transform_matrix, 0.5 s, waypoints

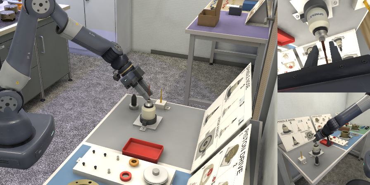R 562 191 984, 69 -17 -70, 24 97 0, 30. Camera 672 -915 1593, -12 87 -48, 99 14 1
matrix: -0.682 0.239 0.691 0.562 0.168 0.971 -0.169 0.191 -0.711 0.001 -0.703 0.984; gripper: 0.030

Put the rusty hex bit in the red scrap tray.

matrix: -0.682 0.239 0.691 0.561 0.168 0.971 -0.169 0.192 -0.712 0.001 -0.703 0.983; gripper: 0.000
